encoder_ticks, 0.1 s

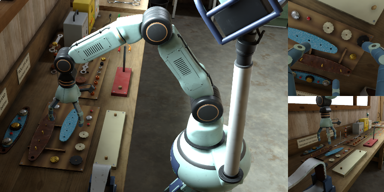R joints 6 22 94 1 57 -78, 494 -55 152, -1 0 -100, 32 95 0, 117, tips 0 -66 147, 58 33 147, -58 33 147. Torso joints 273. Base. Camera 379 1095 1090, -12 -80 -59, -99 9 8
2121,2298,3119,2062,2694,1157,117,0,-66,147,58,33,147,-58,33,147,273,0,0,2048

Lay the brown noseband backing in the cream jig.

2132,2396,3020,2063,2687,1225,103,0,-65,147,56,32,147,-56,32,147,273,0,0,2048
